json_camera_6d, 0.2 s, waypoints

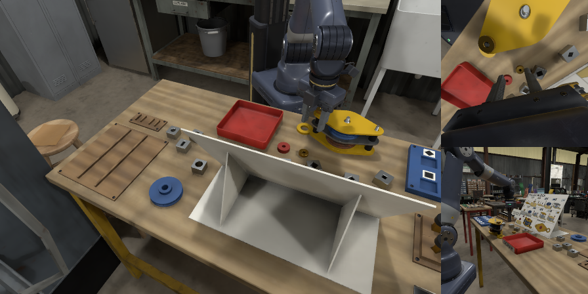R 257 -69 761, 5 72 70, 61 53 -59, 43. Camera 607, -6 -71 -70
{"arm": {"position": [0.257, -0.069, 0.761], "rotation": [0.792, -0.452, 0.410, 0.609, 0.533, -0.588], "gripper": 0.043}}

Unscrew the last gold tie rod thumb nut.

{"arm": {"position": [0.265, -0.095, 0.758], "rotation": [0.988, -0.136, 0.068, 0.143, 0.689, -0.710], "gripper": 0.043}}
